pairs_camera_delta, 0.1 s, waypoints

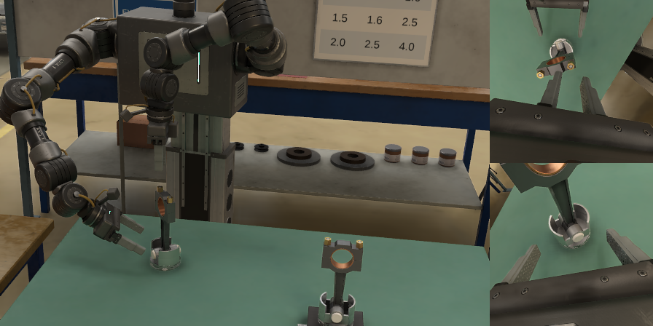R -277 200 1842, 79 51 35, 16 38 -91, 106. L -218 1 1805, -4 92 38, 4 -38 92, 30. Camera 969, 4 -92 -38

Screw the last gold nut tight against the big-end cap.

done
